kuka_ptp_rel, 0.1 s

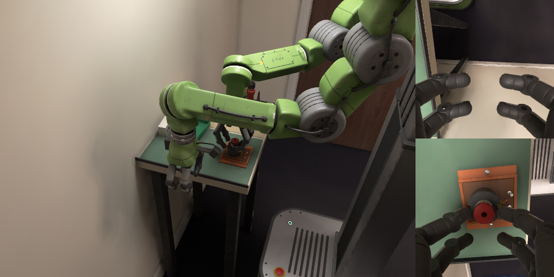R joints -45 -4 37 59 144 111 12, 374 96 63, 0 0 -100, -100 5 0, 31, tips 18 -24 146, 18 23 146, -18 24 146, -18 -23 146. L joints 20 -3 19 88 133 130 25, 435 326 100, 0 0 -100, -4 100 0, 31, tips 18 23 131, 18 -23 131, -18 -22 130, -18 23 130. Torso joints 830. Base. Camera 168 885 761, 27 -72 -64, -94 -34 0

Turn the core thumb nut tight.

R: PTP_REL {A1 -0.18, A2 -1.17, A3 1.33, A4 -0.25, A5 0.06, A6 -0.21, A7 -12.03}
L: GRIP(30.4)
